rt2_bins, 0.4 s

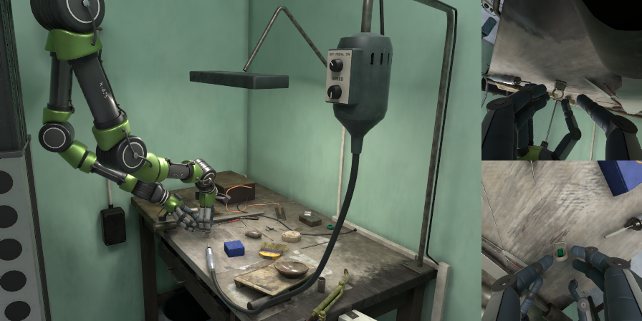R 489 70 44, -1 0 -100, -55 -83 0, 27, tips 0 -21 143, 12 22 145, -12 23 145. L 453 113 40, 57 -60 -56, 62 76 -18, 45, tips 0 32 146, 12 -31 146, -12 -31 147. Base. Camera 82 -1252 645, 36 90 -25, 93 -37 1

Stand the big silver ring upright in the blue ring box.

0 128 128 116 128 128 128 176 128 122 130 128 133 129 128 132 129 128 128 128 128 128 128 163 128 128 128 128 128 128 128 128 128 128 128 128
